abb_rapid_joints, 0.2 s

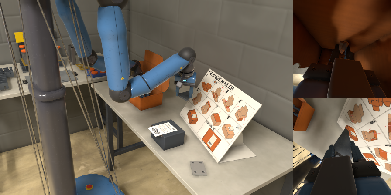R joints 15 -2 120 16 -106 -47, 447 -253 192, 25 20 -95, 62 -79 0, 52. L joints -1 10 68 39 -83 79, 467 67 21, -6 -63 -78, 100 -10 0, 22. Torso joints 786. Base. Camera -408 -1016 725, 56 70 -44, 78 -62 3
T_ROB_R: MoveAbsJ [14.9,-2.3,120.3,15.9,-105.8,-47.1], vmax, fine, tool0;
T_ROB_R: g_MoveTo 52.4;
T_ROB_L: MoveAbsJ [-1.3,9.8,67.9,39.2,-83.1,79.0], vmax, fine, tool0;
T_ROB_L: g_MoveTo 22.1;
Set_torso [786.5];
Set_base [0.0,0.0,0.0];

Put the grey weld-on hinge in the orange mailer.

T_ROB_R: MoveAbsJ [14.9,-2.3,120.4,15.9,-105.9,-47.0], vmax, fine, tool0;
T_ROB_R: g_MoveTo 42.5;
T_ROB_L: MoveAbsJ [-1.2,9.9,67.6,39.2,-83.0,78.8], vmax, fine, tool0;
T_ROB_L: g_MoveTo 0.3;
Set_base [-0.2,-0.1,0.0];
